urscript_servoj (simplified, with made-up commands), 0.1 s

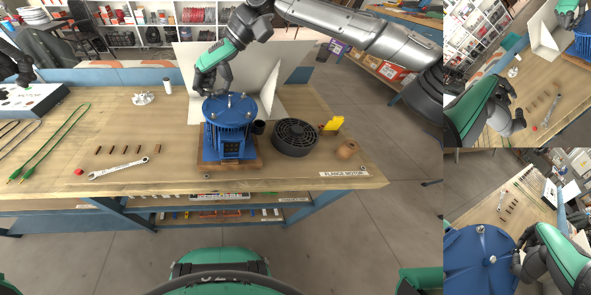R joints 105 29 -84 83 117 -70 -40, 515 10 179, 0 -1 -100, -3 100 -1, 3, tips 18 33 105, 19 57 107, 6 44 73, -10 40 66, -21 39 59. L joints 121 96 -73 129 98 -88 25, 376 327 275, 0 0 -100, -98 18 0, 11, tips 18 -28 107, 17 -66 107, 6 -43 74, -10 -40 66, -21 -39 60. Torso joints 228. Base. Head -2 43. Camera 144 -2 412, 63 -3 -78, -3 -100 1
right: servoj([1.8293, 0.5100, -1.4734, 1.4414, 2.0478, -1.2272, -0.6969])
right: rq_move(248)
right: set_thumb([0.018, 0.033, 0.105])
right: set_index([0.019, 0.057, 0.107])
right: set_middle([0.006, 0.044, 0.073])
right: set_ring([-0.010, 0.040, 0.066])
right: set_little([-0.021, 0.039, 0.059])
left: servoj([2.1046, 1.6762, -1.2811, 2.2478, 1.7104, -1.5285, 0.4316])
left: rq_move(225)
left: set_thumb([0.018, -0.028, 0.107])
left: set_index([0.017, -0.066, 0.107])
left: set_middle([0.006, -0.043, 0.074])
left: set_ring([-0.010, -0.040, 0.066])
left: set_little([-0.021, -0.039, 0.060])
set_torso([0.228])
set_base([0.000, 0.000, 0.0000])
set_head([-0.0337, 0.7489])

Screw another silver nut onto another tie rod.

right: servoj([1.9441, 0.6065, -1.5996, 1.6685, 1.8171, -1.0074, -0.0845])
right: rq_move(255)
right: set_thumb([0.020, 0.047, 0.098])
right: set_index([0.022, 0.045, 0.100])
right: set_middle([0.006, 0.044, 0.071])
right: set_ring([-0.010, 0.040, 0.063])
right: set_little([-0.021, 0.039, 0.057])
left: servoj([2.1049, 1.6784, -1.2810, 2.2457, 1.7112, -1.5287, 0.4278])
left: set_index([0.017, -0.065, 0.107])
left: set_middle([0.006, -0.044, 0.075])
left: set_ring([-0.010, -0.040, 0.065])
